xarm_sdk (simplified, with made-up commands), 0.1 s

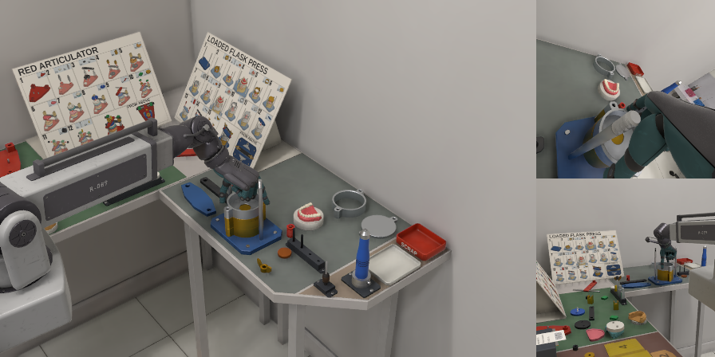R 638 57 939, 1 0 -100, 69 -72 0, 63, tips 11 -10 122, 21 104 119, 7 33 70, -8 29 65, -17 31 56. Base. Camera -122 -1188 2029, 45 68 -57, 83 -56 -1
arm.set_servo_cartesian([637.7, 57.3, 938.7, 179.8, -0.6, 43.8])
arm.set_gripper_position(575)
arm.move_thumb(11.4, -9.8, 122.0)
arm.move_index(20.6, 103.6, 118.9)
arm.move_middle(6.7, 32.7, 70.3)
arm.move_ring(-7.7, 28.5, 64.8)
arm.move_little(-16.5, 30.5, 56.3)
base.move(0.0, 0.0, 0.0)

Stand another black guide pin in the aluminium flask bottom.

arm.set_servo_cartesian([637.8, 57.3, 967.9, 179.8, -0.6, 43.8])
arm.set_gripper_position(498)
arm.move_thumb(15.2, -1.5, 122.0)
arm.move_index(15.7, 95.9, 120.5)
arm.move_middle(5.8, 36.7, 86.9)
arm.move_ring(-8.7, 31.5, 78.3)
arm.move_little(-17.5, 32.6, 70.9)
base.move(0.2, 0.0, 0.0)
